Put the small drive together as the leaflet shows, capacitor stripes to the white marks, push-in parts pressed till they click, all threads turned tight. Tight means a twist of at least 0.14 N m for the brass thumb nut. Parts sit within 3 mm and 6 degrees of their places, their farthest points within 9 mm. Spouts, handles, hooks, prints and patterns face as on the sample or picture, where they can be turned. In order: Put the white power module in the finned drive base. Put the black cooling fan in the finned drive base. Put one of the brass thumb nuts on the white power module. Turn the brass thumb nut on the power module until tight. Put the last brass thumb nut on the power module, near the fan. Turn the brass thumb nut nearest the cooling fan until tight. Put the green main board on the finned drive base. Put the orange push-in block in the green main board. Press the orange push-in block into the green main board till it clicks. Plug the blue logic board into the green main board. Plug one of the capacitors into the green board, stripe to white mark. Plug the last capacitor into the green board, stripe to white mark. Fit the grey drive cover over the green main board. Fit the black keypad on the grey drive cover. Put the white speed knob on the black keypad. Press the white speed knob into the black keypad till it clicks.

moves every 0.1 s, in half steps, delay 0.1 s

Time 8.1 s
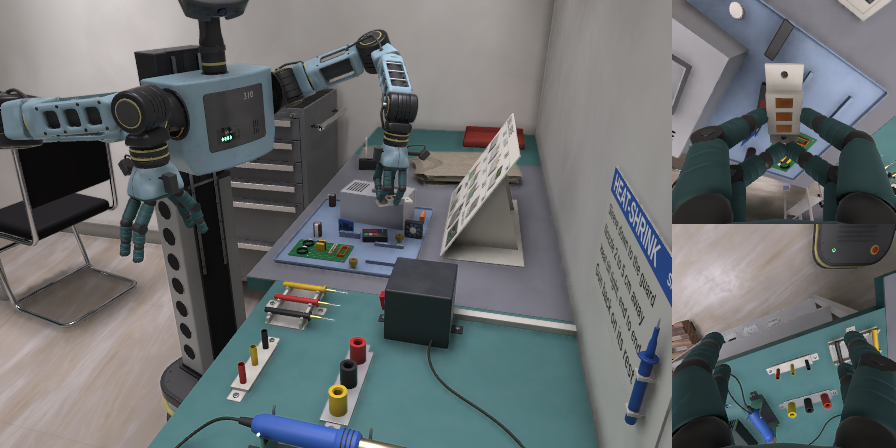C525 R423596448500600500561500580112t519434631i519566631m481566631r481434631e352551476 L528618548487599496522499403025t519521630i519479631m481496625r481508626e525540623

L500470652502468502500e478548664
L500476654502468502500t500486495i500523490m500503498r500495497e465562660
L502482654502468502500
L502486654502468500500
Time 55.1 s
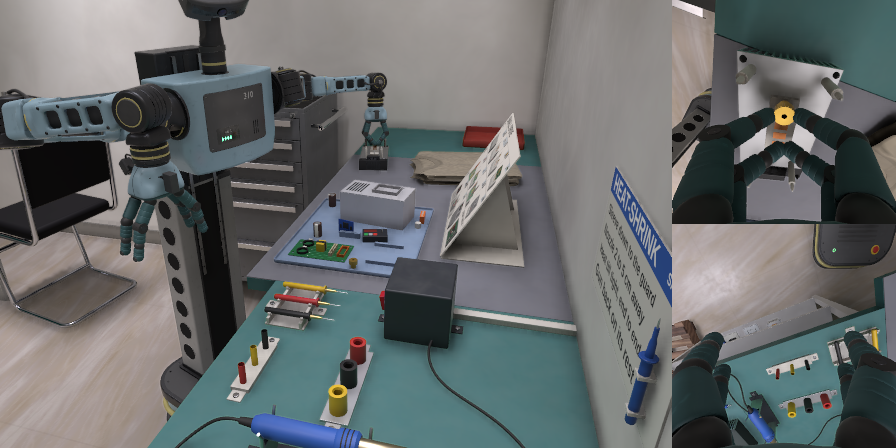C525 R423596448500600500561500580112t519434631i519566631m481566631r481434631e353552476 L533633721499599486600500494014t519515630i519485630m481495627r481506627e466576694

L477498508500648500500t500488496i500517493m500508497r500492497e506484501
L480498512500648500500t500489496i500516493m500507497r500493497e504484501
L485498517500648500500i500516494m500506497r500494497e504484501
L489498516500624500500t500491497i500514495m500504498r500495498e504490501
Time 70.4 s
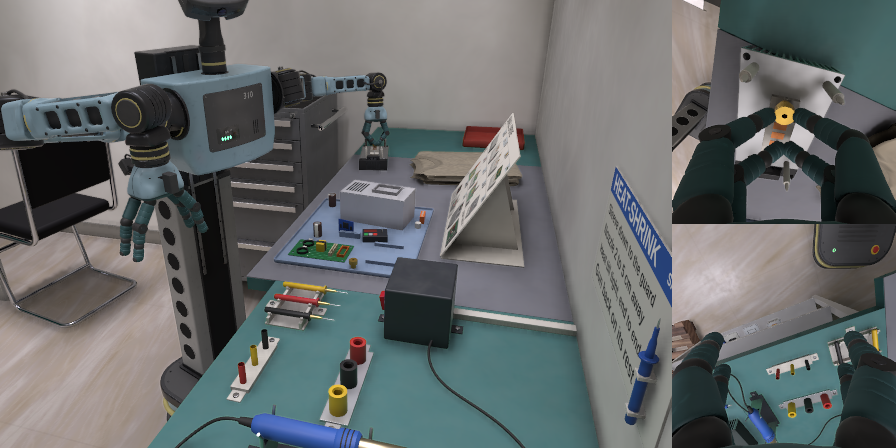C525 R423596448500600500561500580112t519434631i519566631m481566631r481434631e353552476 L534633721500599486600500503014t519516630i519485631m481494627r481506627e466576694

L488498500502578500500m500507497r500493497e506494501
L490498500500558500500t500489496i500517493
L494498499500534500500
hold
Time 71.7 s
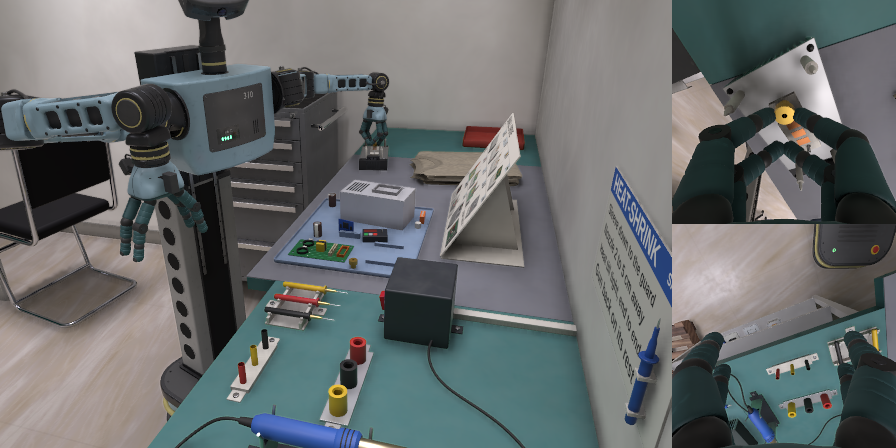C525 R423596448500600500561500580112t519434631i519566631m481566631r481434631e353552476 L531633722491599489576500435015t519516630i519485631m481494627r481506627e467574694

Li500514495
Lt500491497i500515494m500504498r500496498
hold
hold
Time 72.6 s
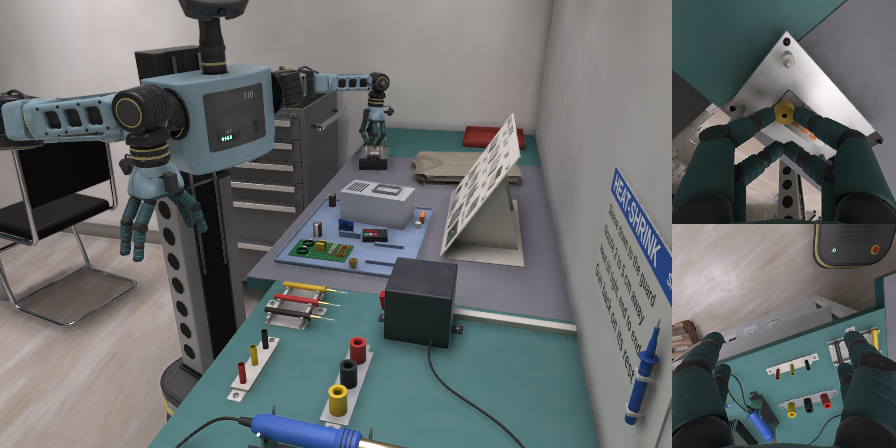C525 R423596448500600500561500580112t519434631i519566631m481566631r481434631e353552476 L530633723488599493548500412015t519516630i519485631m481494627r481506627e468572694

Le498500500
Re498494502 L496498501500514500500
hold
hold
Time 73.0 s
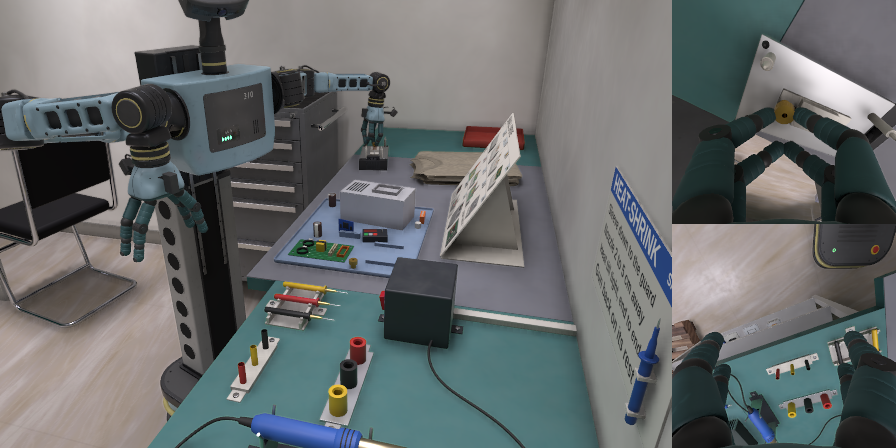C525 R423596448500600500561500580112t519434631i519566631m481566631r481434631e353552476 L529633724487599496529500404015t519516630i519485631m481494627r481506627e467572694

hold
L498496498t500495498i500507497m500502499r500498499
L498494498500492500500t500499500i500499500m500499500r500499500
L501494494500456500500t500502500i500498500m500498500r500502500
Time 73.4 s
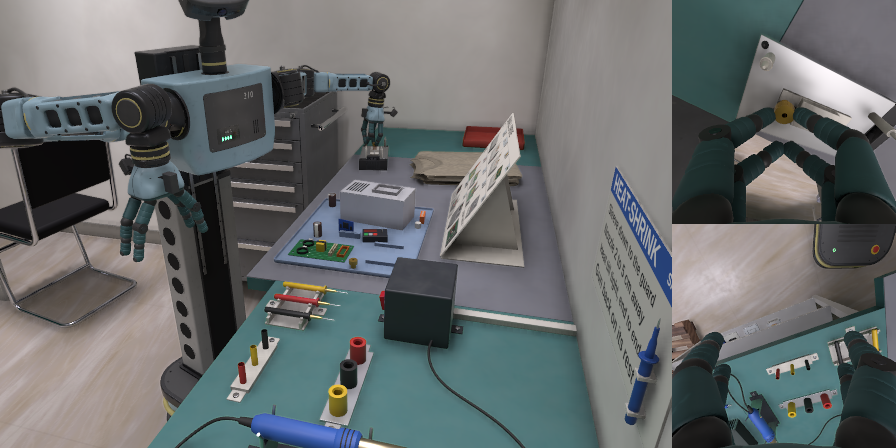C525 R423596448500600500561500580112t519434631i519566631m481566631r481434631e352551476 L529633724487599496529500404016t519516630i519484631m481493627r481507627e467572694

L502494487500414500500t500504500i500496500m500496500r500504500e496508499
L507496485500382500500t500505500i500496500m500496500r500505500e498516498
L511498484500366500500t500503500m500493501r500507501e491518497
L516500487500360500500m500492502r500508502e491518497
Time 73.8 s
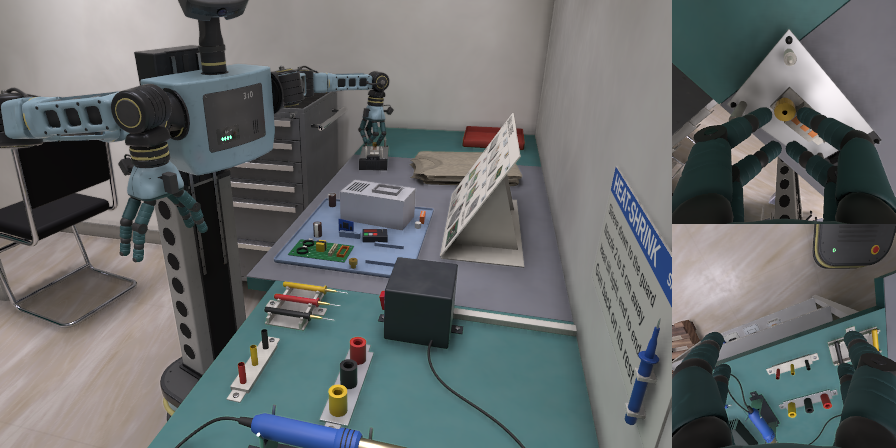C525 R423596448500600500561500580112t519434631i519566631m481566631r481434631e353551476 L530632722490599491567500426024t519521631i519480631m481489628r481510628e467573694

L519500491500358500500i500499500m500492503r500508503e489516498
L519500495500358500500i500499500m500493502r500507502e489516498
L520498499500358500500r500505502e489518498
L521498503500358500500t499501500m500497501
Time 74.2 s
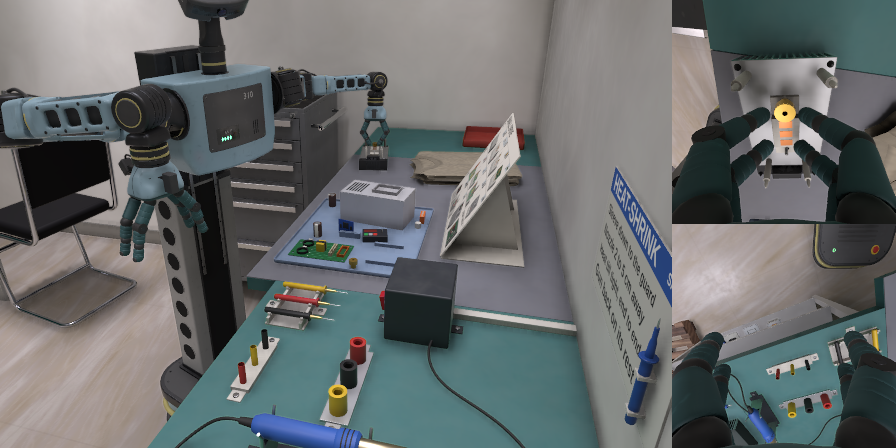C525 R423596448500600500561500580112t519434631i519566631m481566631r481434631e353551476 L534633721500599487600501503026t519521631i519479631m481480630r481520630e466576694

L519500507500358498500
L516502511500358498500r500501500e484512499
L513504514500364498500t500496500i500505500m500504500r500495500e486514498
L508504513500396500500m500505500
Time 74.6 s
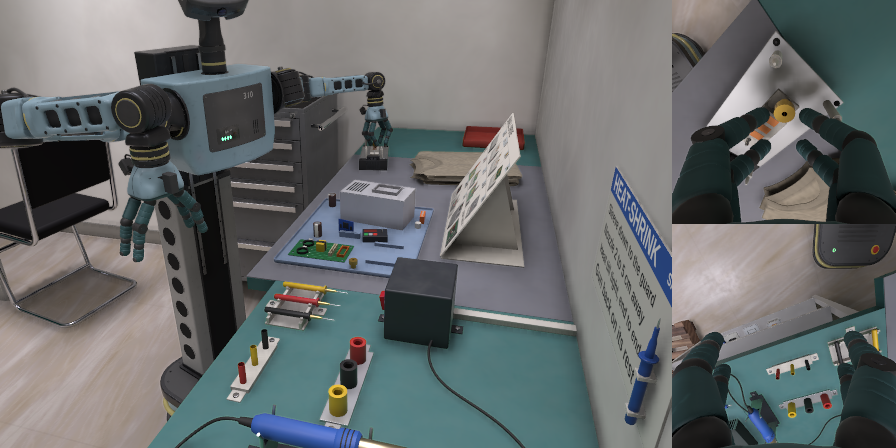C525 R423596448500600500561500580112t519434631i519566631m481566631r481434631e353551476 L537633722510599491570500571026t518521631i519479631m481479631r481520631e463578693

L503502508498434500500t500496500i500505500m500505500r500495500
L501500504500468500500t500496500i500504500m500504500r500497500
L500498500500490500500t500497499i500506498m500505498r500495498
L498498498500520500500t500489496i500518492m500517493r500483493
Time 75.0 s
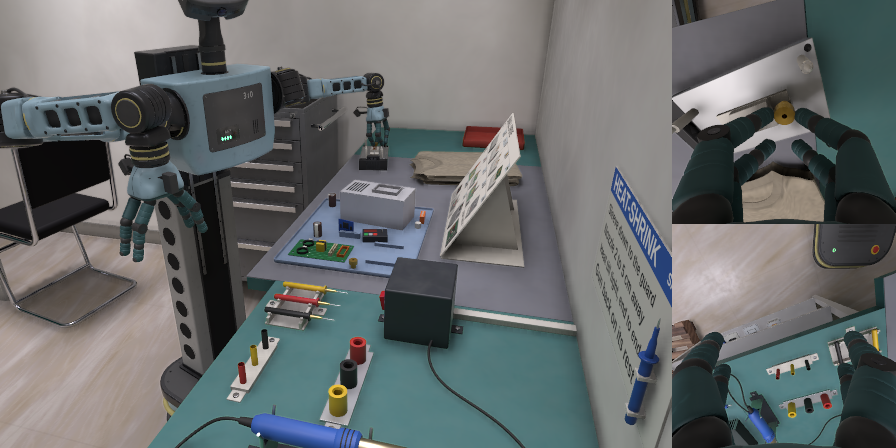C525 R423596448500600500561500580112t519434631i519566631m481566631r481434631e353551476 L538633723512599494547500588017t518517631i519484631m481485631r481515631e462579693

L495500495500542500500t500482492i500529485m500526486r500473486
L495498495500542500500i500528485r500477487
L497498496500528500500i500527487m500516492r500484491
L498498498t500485494i500524489m500513494r500487493
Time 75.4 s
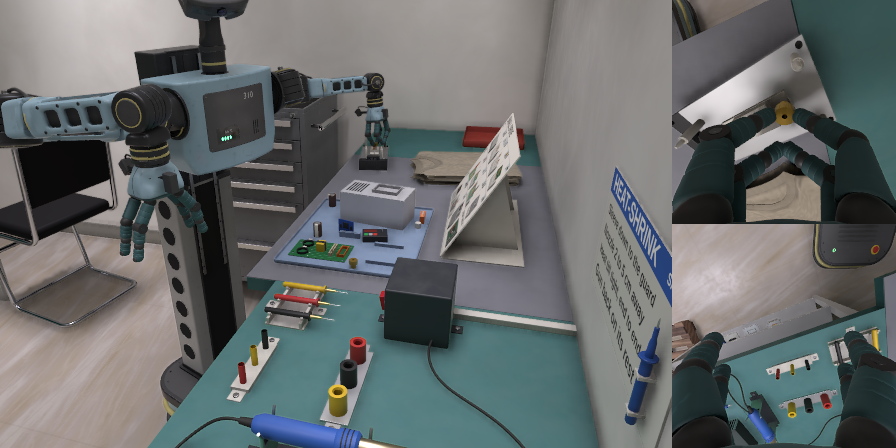C525 R423596448500600500561500580112t519434631i519566631m481566631r481434631e353551476 L537633723510599491562500578014t518515630i519485631m481494627r481505627e463578693

Lt500487495i500522490m500511495r500488494
Lt500488495i500521490m500510495r500490495
Lt500489496i500519492m500509496r500491496
L498498498500514500500i500518493m500507497r500492497
L495498495500540500500t500490497i500517493r500493497
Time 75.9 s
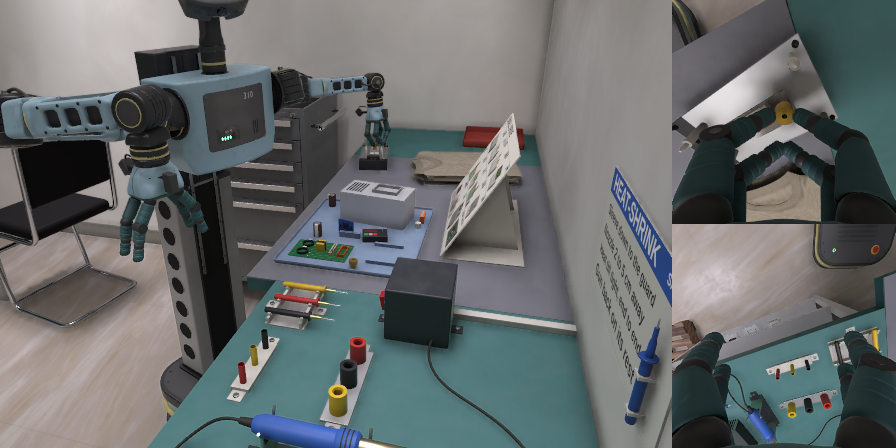C525 R423596448500600500561500580112t519434631i519566631m481566631r481434631e353551476 L537633723510599491564500577014t518515630i519485631m481494627r481506628e463578693

L493498493500564500500m500506497e506500499
L490498492500578500500t500491497i500516493m500505497r500494497e508502499
L491500493500570500500t500492497i500514494m500504498r500496498e506500499
L493500495500546500500t500493498i500513495m500503499r500497499
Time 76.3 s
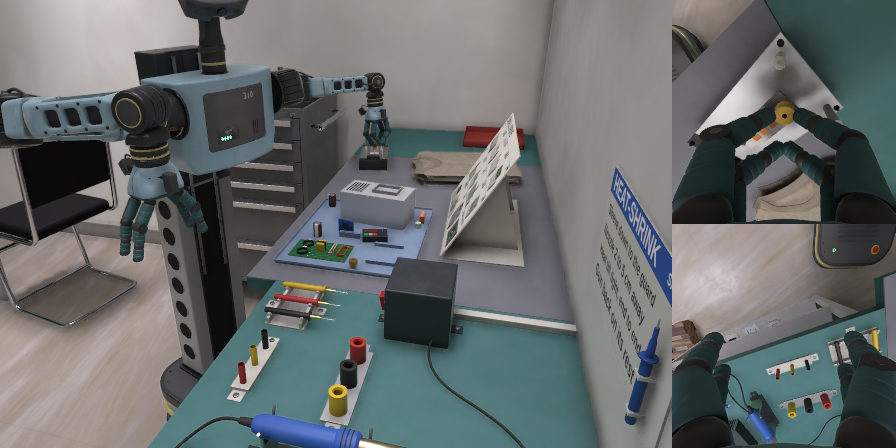C525 R423596448500600500561500580112t519434631i519566631m481566631r481434631e353551476 L536633722507599488585500553014t519516630i519485631m481493628r481506628e464578693

Li500512495m500502499r500498499
L498498498500508500500i500511496
Lt500494498m500502499r500498499
Li500510497m500501500r500499500
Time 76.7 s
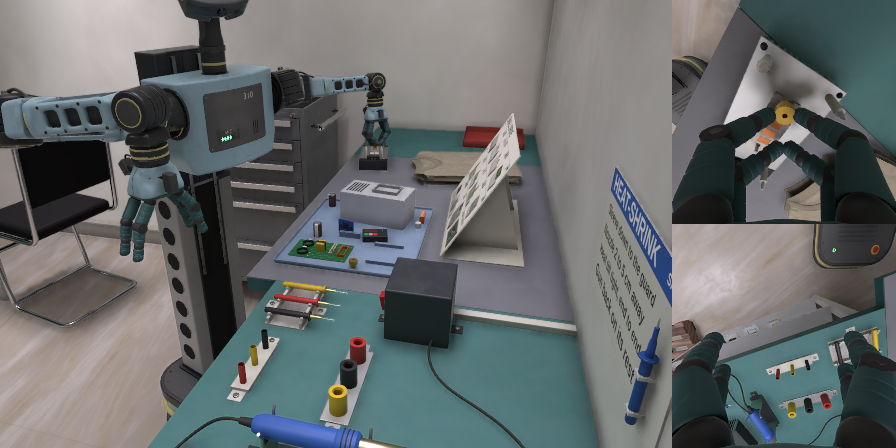C525 R423596448500600500561500580112t519434631i519566631m481566631r481434631e353551476 L535633721505599487592500540015t519516631i519485631m481493628r481506628e465577693

L498500500500504500500
L496500499500526500500
L491500497500552500500i500509497m500501500r500499500
L489500496500572500500t500495499m500499500r500500499
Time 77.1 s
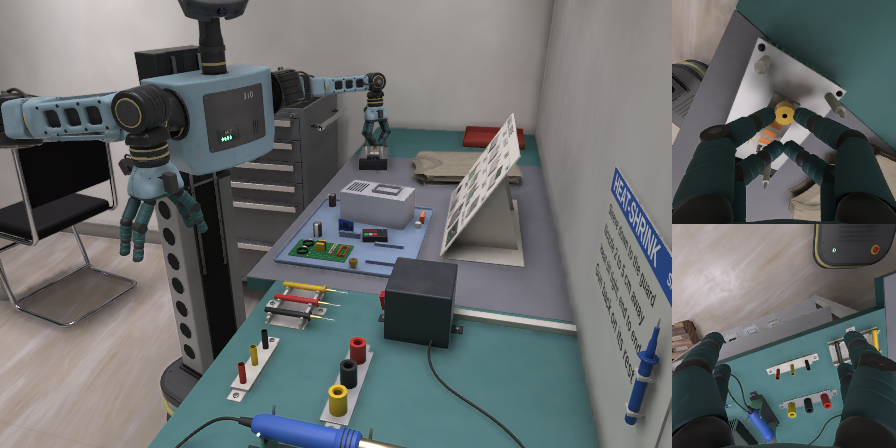C525 R423596448500600500561500580112t519434631i519566631m481566631r481434631e353551476 L535633721503599487596500529015t519516631i519485631m481492628r481507629e465577694

L487500498500578500500t500496499i500508497r500501500e506496499
L489498498500558500500i500507497
L494500499500534500500
hold
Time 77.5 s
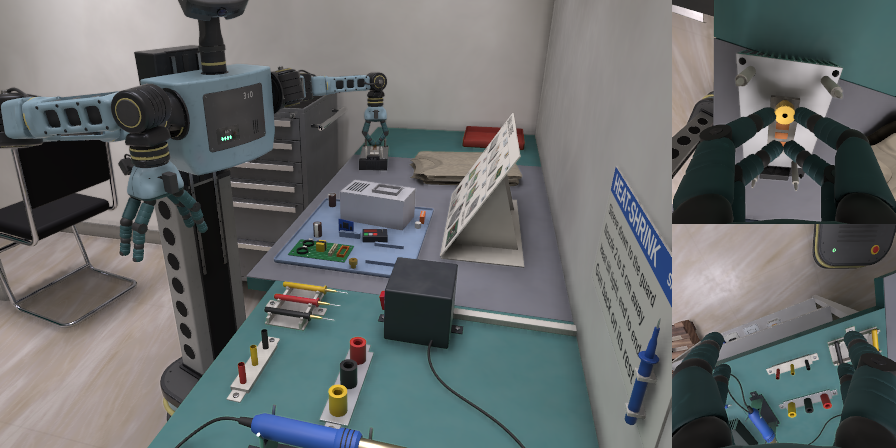C525 R423596448500600500561500580112t519434631i519566631m481566631r481434631e353551476 L533633721499599487600500497015t519517631i519485631m481491628r481507628e466576694

Lt499495498i501508497
Li501509497m500501500r500499500
Lt499494498i501509497
L496498499500514500500t500493498i501511496m500503499r500497499
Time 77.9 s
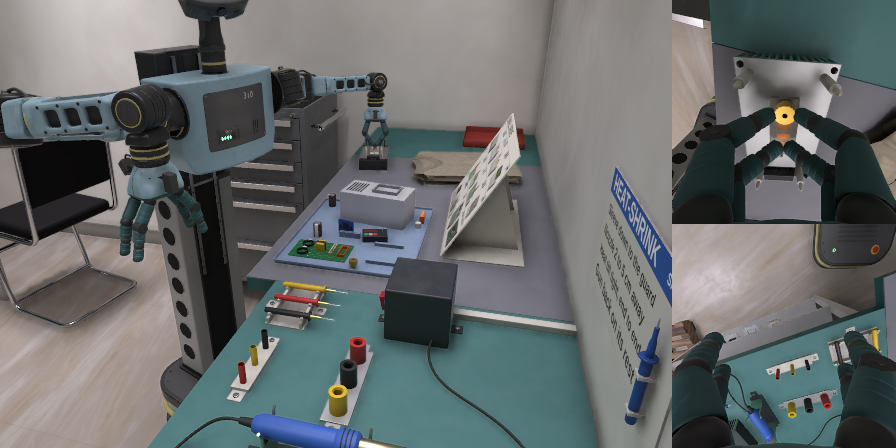C525 R423596448500600500561500580112t519434631i519566631m481566631r481434631e353551476 L533633721499599487600501494015t518516631i519485631m481492628r481507629e466576694

L494498499500540500500i501512495m500504498r500496498
L490498500500564500500i501511496
L488498502500578500500i501511496m500502499r500498499
L488498502500570500500e506498501
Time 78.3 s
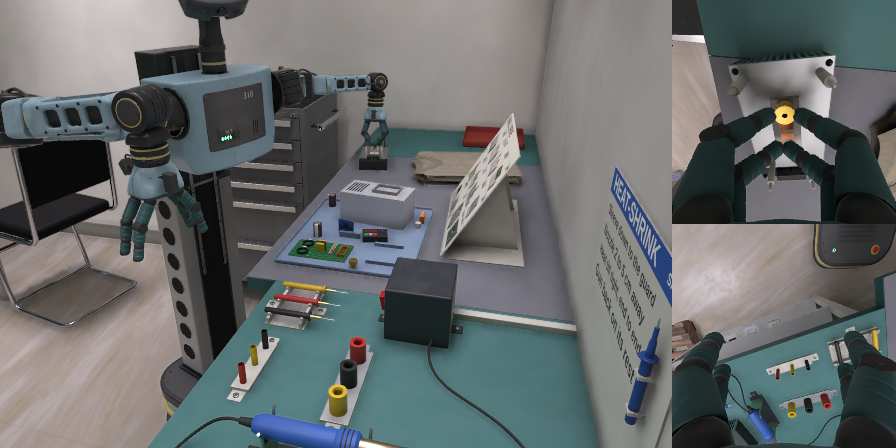C525 R423596448500600500561500580112t519434631i519566631m481566631r481434631e353551476 L532633721496599487596501473015t519516631i519485631m481493628r481506628e466575694

L492498501500546500500i501510497e502500500
hold
Lt499494498i501510497m500501500r500499500
Li501510496
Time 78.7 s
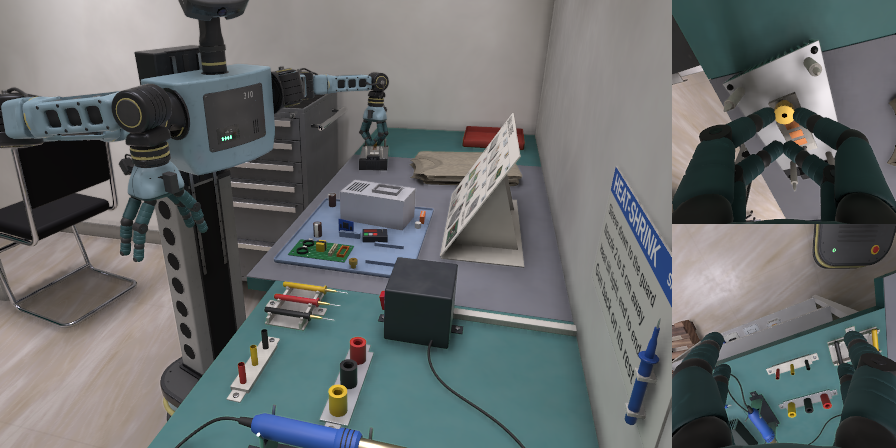C525 R423596448500600500561500580112t519434631i519566631m481566631r481434631e353551476 L531633722493599489586500449015t519516631i519485631m481492628r481506628e467575694

Lt499495498i501509496r500500499
L498500498500504500500t500496499i501508497m500499500r500501500
L494500501500526500500i501508497
L492498503500552500500t500494498i501510496m500501499r500498499
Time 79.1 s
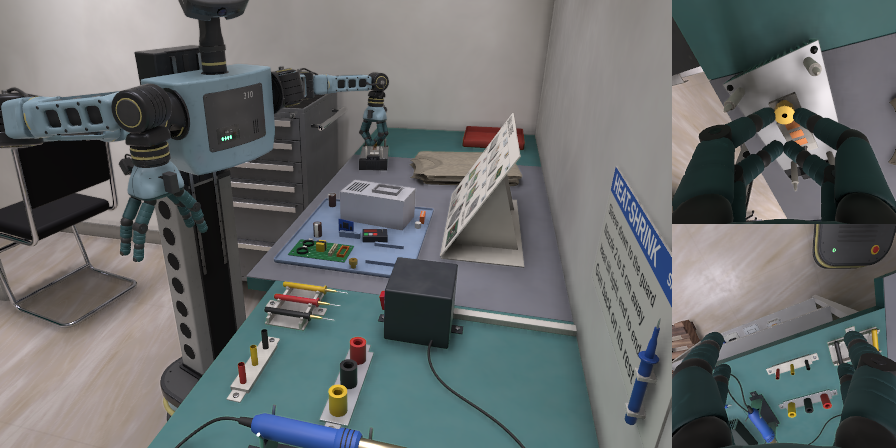C525 R423596448500600500561500580112t519434631i519566631m481566631r481434631e353551476 L531633722493599489586501448015t519516631i519485631m481492628r481507628e467575694

L491498506500574500500t500493498i501511496m500503499r500497499
L491498508500578500500i501511496e502496500
L493500505500560500500i501512496m500503499r500497499e500498500
Li501512496
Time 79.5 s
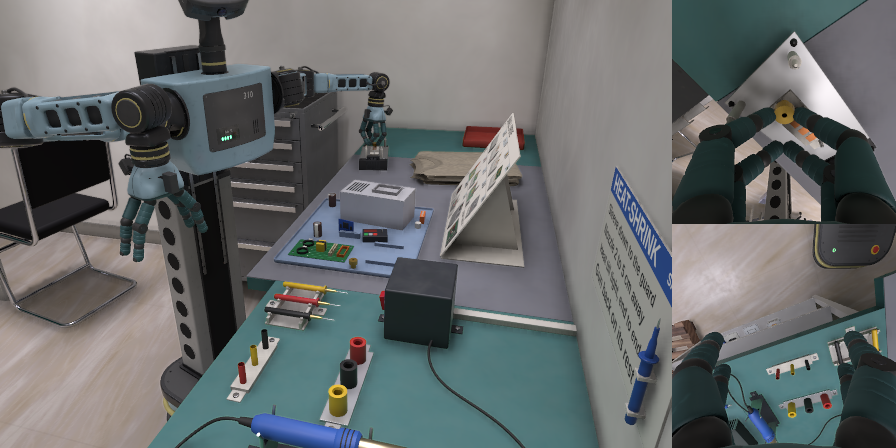C525 R423596448500600500561500580112t519434631i519566631m481566631r481434631e353551476 L530633723489599492558500419015t519516631i519485631m481493628r481506628e468573694

Lt499494498i502511496m500502499r500498499
Lt499495498i502510496m500501500r500499500
Li502509497m500501500r500500501
Li502509497m500499500
L498498498t500498500i501505499m500500499r500500499
L498494500t501500500i500501500m500501500r500499499
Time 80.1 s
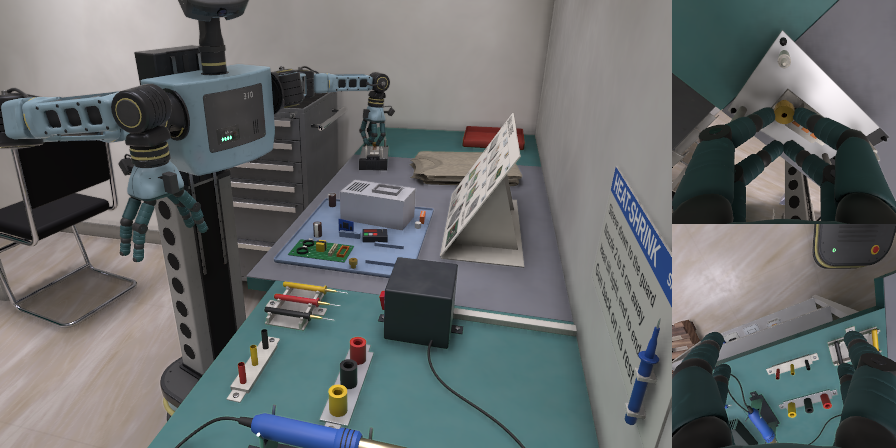C525 R423596448500600500561500580112t519434631i519566631m481566631r481434631e353551476 L530633723488599493554501416015t519516630i519484631m481492628r481507629e467573694

L500492498496480503500t500502500i500498500m500498500r500502499
L506492497490442510500t500504499i500496499m500496500r500504500
L511492492486406513500i500496499m500495500r500505500e538506496
L514496489488382510500t500503500e524512496
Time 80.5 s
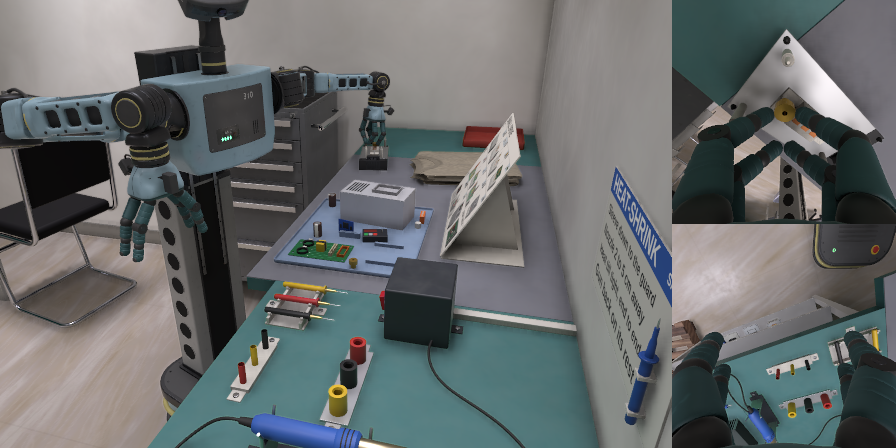C525 R423596448500600500561500580112t519434631i519566631m481566631r481434631e353551476 L530632723487599488566500425021t519519630i519482631m481490628r481509628e471573694

L515500491493374505500t500501501i500498500m500494502r500508502e497520496
L513504496498370502500m500493502r500508502
L512504498500392500500t499500500r500507502
L508502499500428500500m500495501r500505501
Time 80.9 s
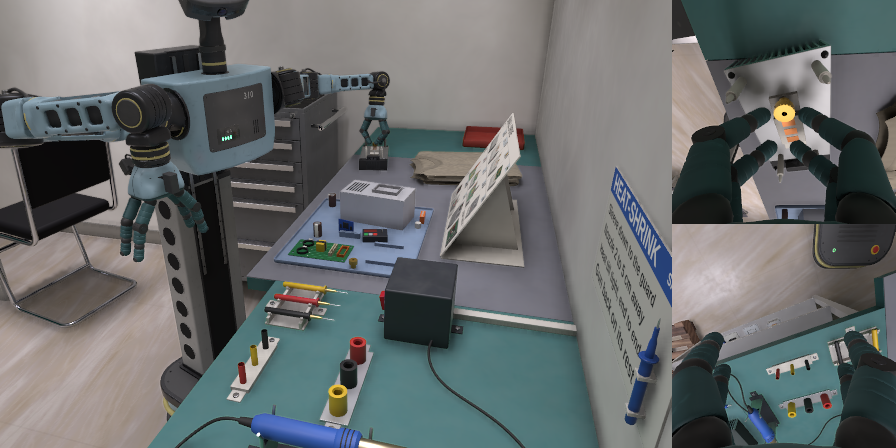C525 R423596448500600500561500580112t519434631i519566631m481566631r481434631e353551476 L533633721496598478599501483025t519521631i519479631m481483630r481517630e469576693

Lm500497501r500503501
hold
hold
hold
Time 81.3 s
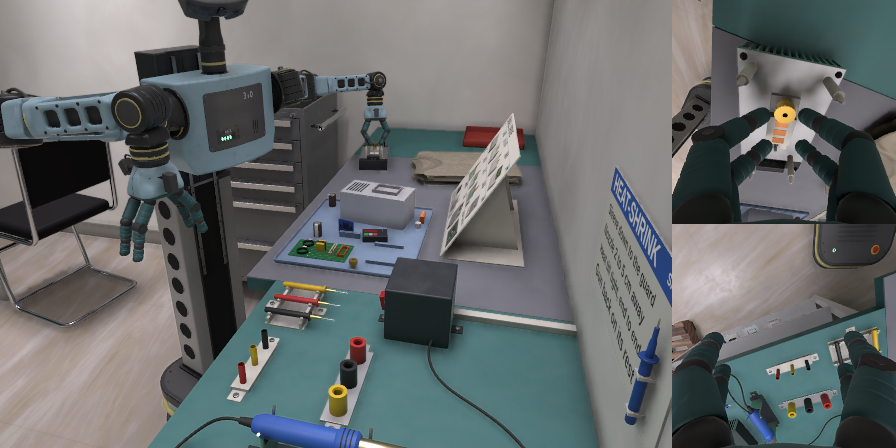C525 R423596448500600500561500580112t519434631i519566631m481566631r481434631e353551476 L534633721501598478600501506025t518521631i519479631m481480631r481520631e468576693

L498502500
L498504502500502498500
hold
L498504500
hold
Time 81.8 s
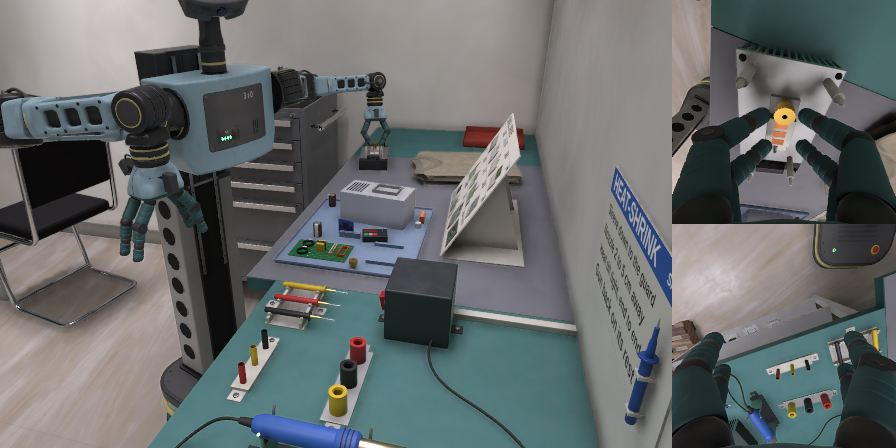C525 R423596448500600500561500580112t519434631i519566631m481566631r481434631e353551476 L534633721501597478600500505026t518521631i519479631m481480631r481520631e468576693

hold
hold
Lt500496500i500505500m500505500r500495500
hold
Lt500496500
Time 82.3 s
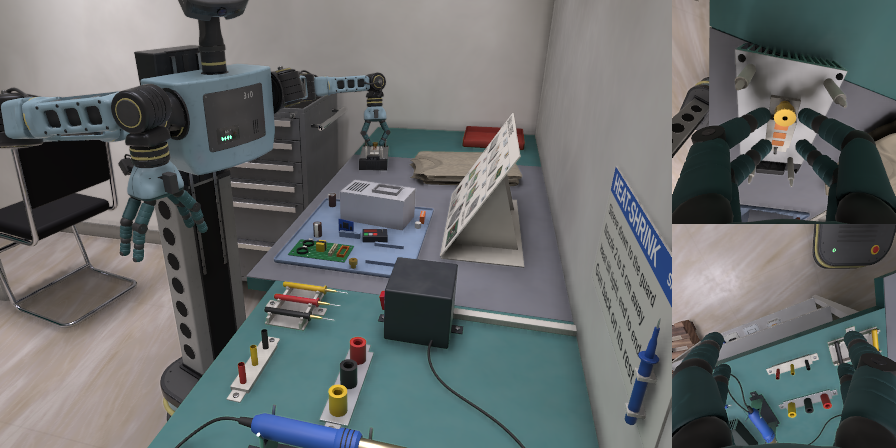C525 R423596448500600500561500580112t519434631i519566631m481566631r481434631e353551476 L534634721501597478600500505024t518520631i519480631m481480631r481520631e468577693

Lt500496500i500505500m500505500r500495500
Lt500501500i500502500m500505500r500495500
Li500499500
Li500499500m500505500r500495500
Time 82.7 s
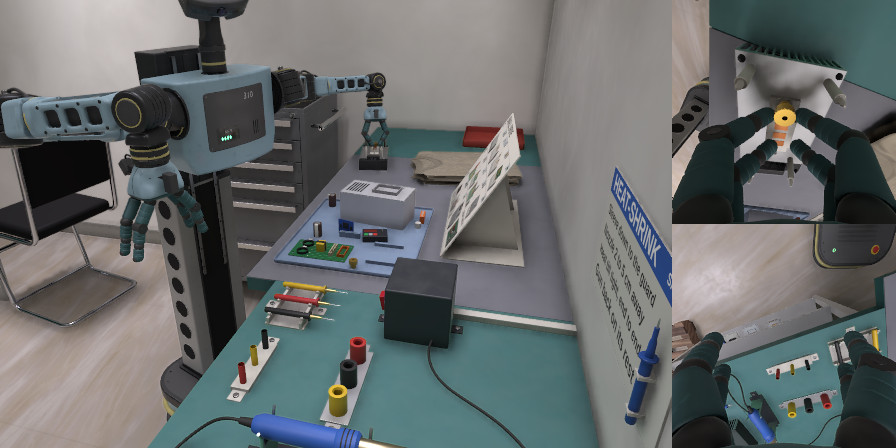C525 R423596448500600500561500580112t519434631i519566631m481566631r481434631e353551476 L534634721501597478600500505018t518518631i519484631m481487631r481513631e468577693

Lm500505500r500495500
Lm500505500r500495500
Lm500505500r500495500
Li500502499m500501499r500499499
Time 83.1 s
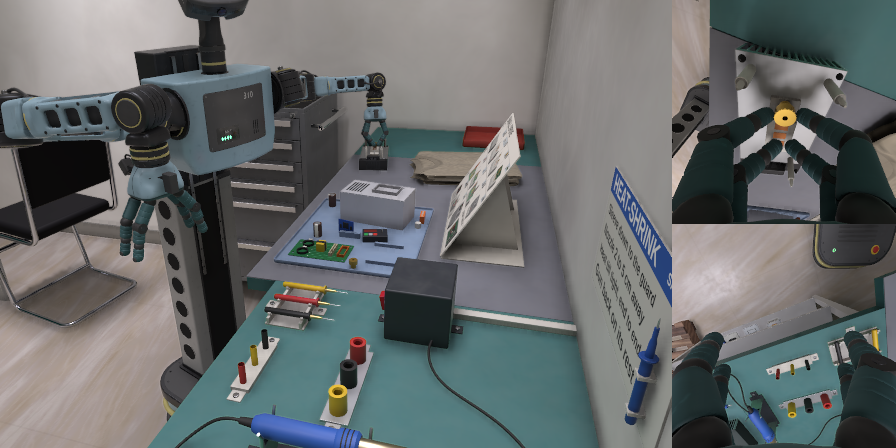C525 R423596448500600500561500580112t519434631i519566631m481566631r481434631e353551476 L534634721501597478600500505020t518519631i519483631m481492631r481508631e468577693

Lt500487496i500520492m500517491r500483491
Lt500496500i500505500m500503500r500497500
L500498500t500497499i500506498m500506498r500494498
Lt500485494i500524488m500523487r500477487
Lt500474486i500539474m500536471r500464471
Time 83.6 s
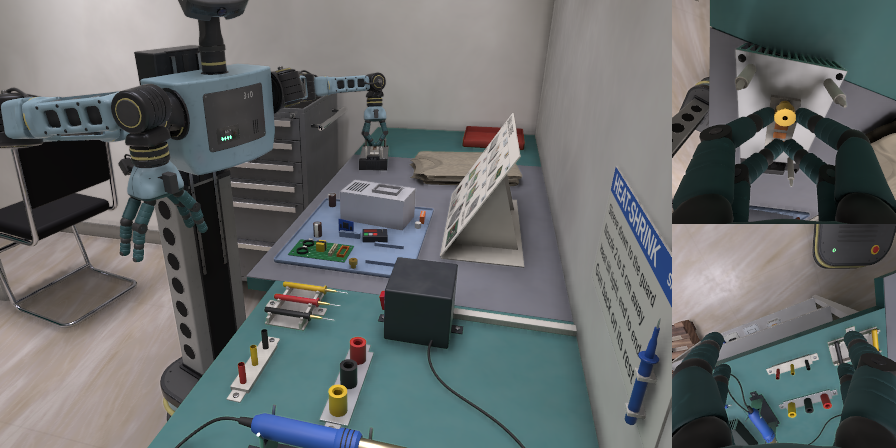C525 R423596448500600500561500580112t519434631i519566631m481566631r481434631e353551476 L534634721501597478600500505016t518517631i519485631m481494631r481506631e468577693

Lt500472483i500542468m500539465r500461465
Lt500472484i500542468m500540465r500460465
hold
Li500543467r500461465
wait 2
L498504500
L498508500500502500500
L496508501500512500500
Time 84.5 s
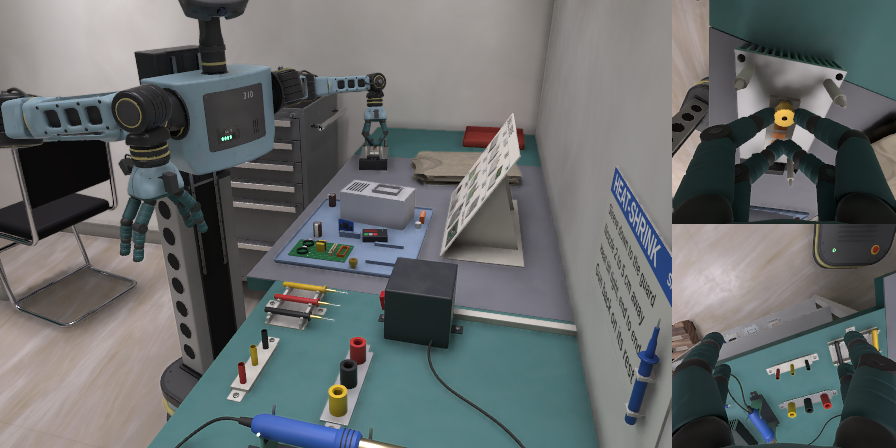C525 R423596448500600500561500580112t519434631i519566631m481566631r481434631e353551476 L534634721501597478600500505013t519515629i519486631m481495630r481505630e468577693

L496508499500524500500
L494508501500534500500
L494506501500538500500
L494506501498530500500
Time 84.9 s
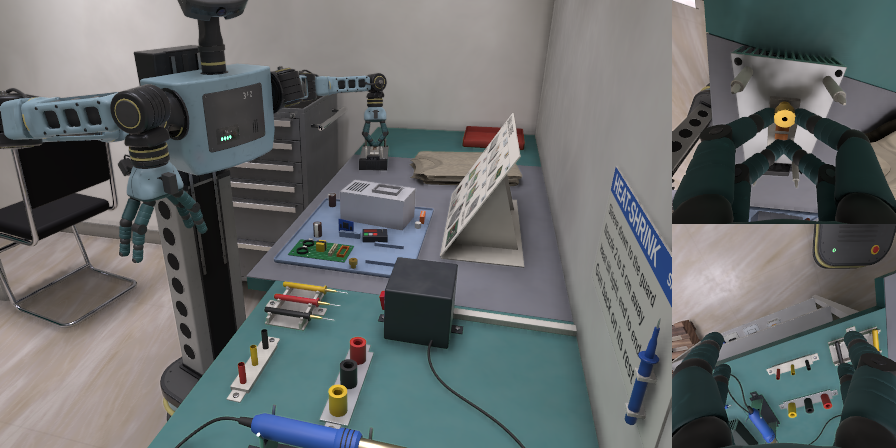C525 R423596448500600500561500580112t519434631i519566631m481566631r481434631e353551476 L533634721499598478600500493013t519515629i519486631m481495630r481505630e470576693

hold
hold
hold
hold
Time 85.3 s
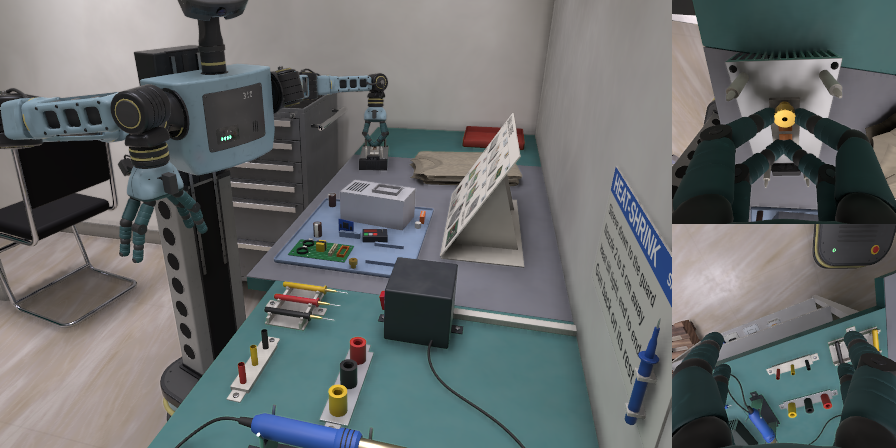C525 R423596448500600500561500580112t519434631i519566631m481566631r481434631e353551476 L533634721496597478599500484013t519515629i519486631m481495630r481505630e470575693

L498506500500514500500e502508498
L496506501500526500500
L494506501500536500500
L494506501498538500500
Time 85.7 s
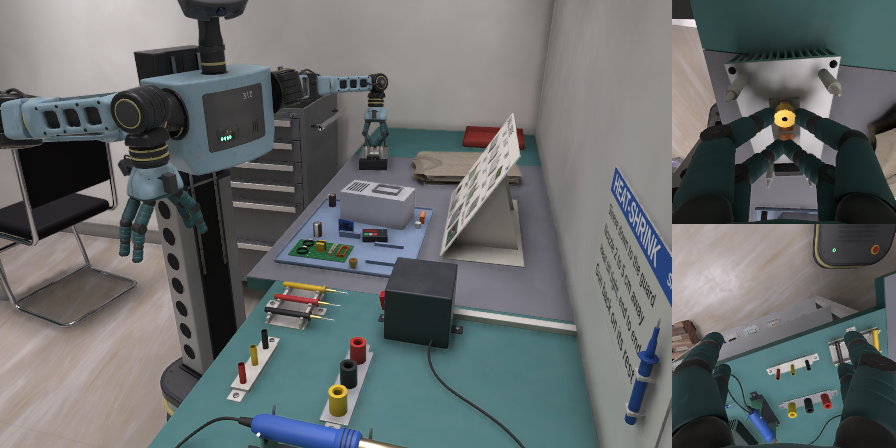C525 R423596448500600500561500580112t519434631i519566631m481566631r481434631e353551476 L533634721495598479598500478013t519515629i519486631m481495630r481505630e471576693

L494506501498530500500
hold
hold
hold
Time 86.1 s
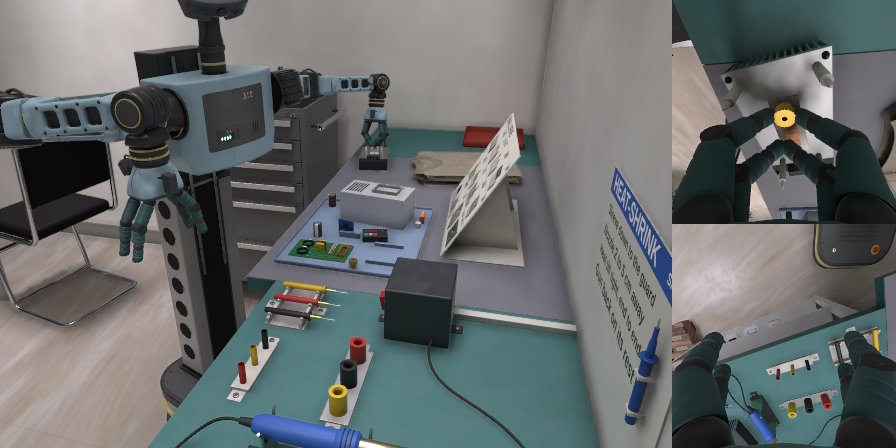C525 R423596448500600500561500580112t519434631i519566631m481566631r481434631e353551476 L532634721492598479593500462013t519515629i519486631m481495630r481505630e472575693

hold
hold
L499506504500514500500
L497506505500526500500
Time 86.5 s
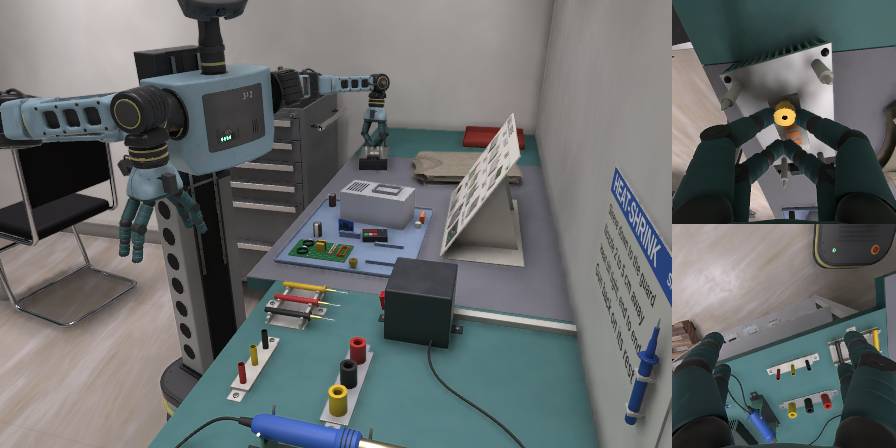C525 R423596448500600500561500580112t519434631i519566631m481566631r481434631e353551476 L532634721492597479592500461012t518515629i519486630m481495630r481505630e472575693

L497506505500536500500
L495506505498538500500
L497506505498530500500
hold
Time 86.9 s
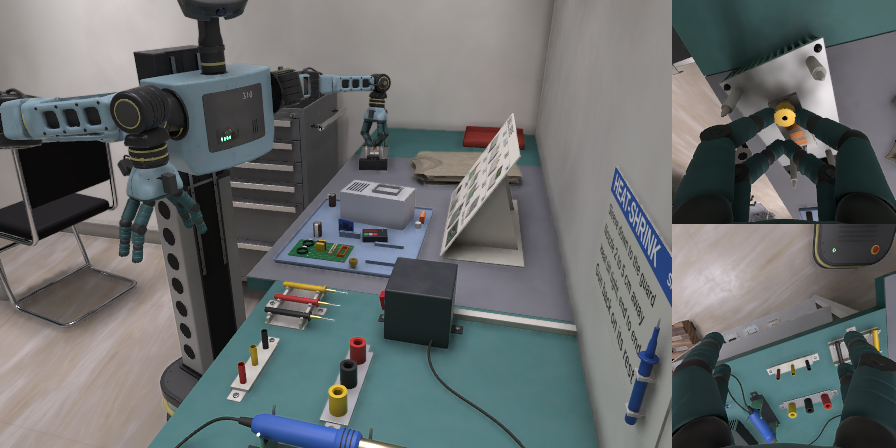C525 R423596448500600500561500580112t519434631i519566631m481566631r481434631e353551476 L531634722488598481584500446013t519515629i519486631m481495630r481505630e473574693

L498506500
hold
hold
L498504500t499479490i501535477m500532476r500468476
L498500500t500493498i500513495m500512494r500488494
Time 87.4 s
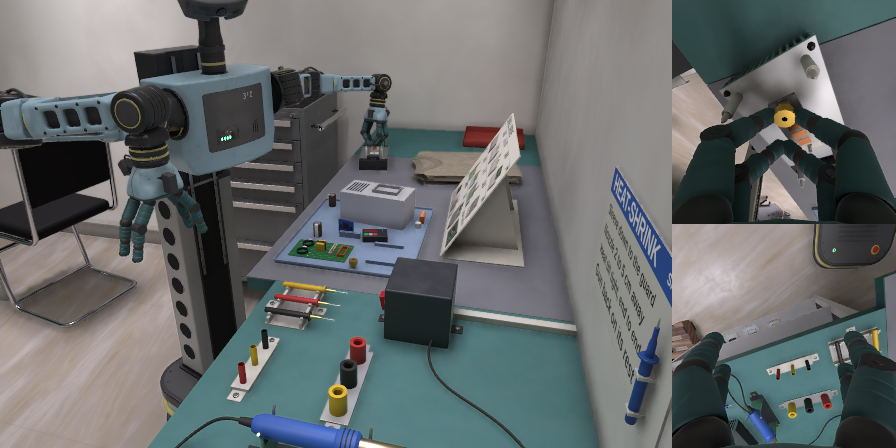C525 R423596448500600500561500580112t519434631i519566631m481566631r481434631e353551476 L531634722487598482581500442013t519515629i519486631m481495630r481505630e473574693

Lt500501500i500499500m500499500r500501500
Lt500503500i500497500m500497500r500503500
Lt500505500i500495500m500495500r500505500
L498500498t499508501i500494500m500487500r500513500
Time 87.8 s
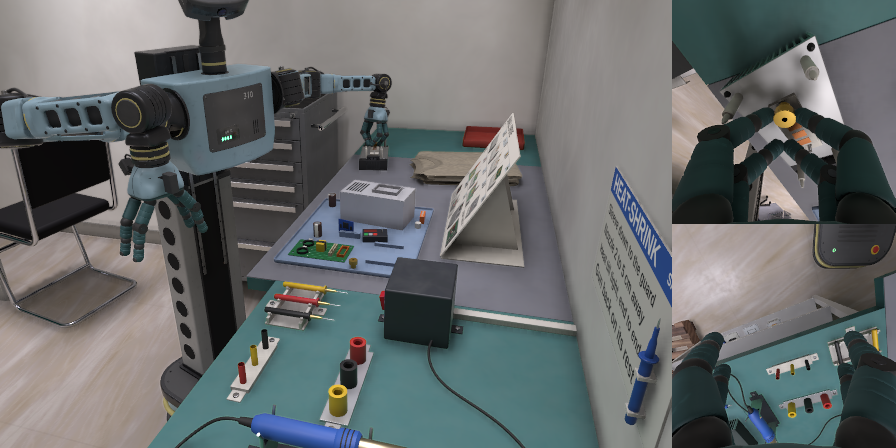C525 R423596448500600500561500580112t519434631i519566631m481566631r481434631e353551476 L531634722487597482581500441019t519517629i519483631m481492631r481508631e473574693

Lt499510502i500496500
Lt499511502r500510500
Lt499512502m500495500
L501496494t499512502
